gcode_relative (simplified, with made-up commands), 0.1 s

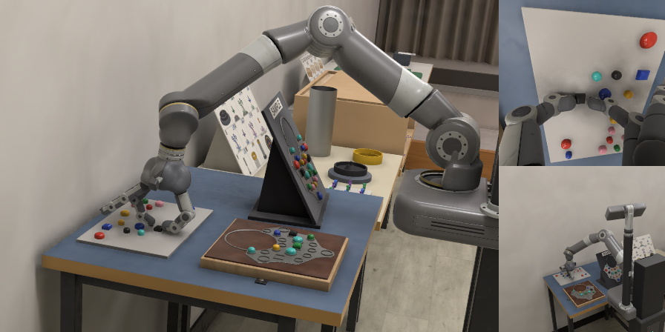R 693 229 859, 14 0 -99, 99 -1 14, 18, tips 0 -22 158, 30 124 157, 0 19 160, -30 123 159. Camera 74 1777 1525, 24 -93 -29, -96 -28 8

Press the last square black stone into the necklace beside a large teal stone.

G91 G1 X0.0 Y0.0 Z0.0 A0.0 B0.0 C0.0 S10.7
M100 (thumb) 0.0 1.4 0.1
M100 (middle) 0.0 -1.4 0.0
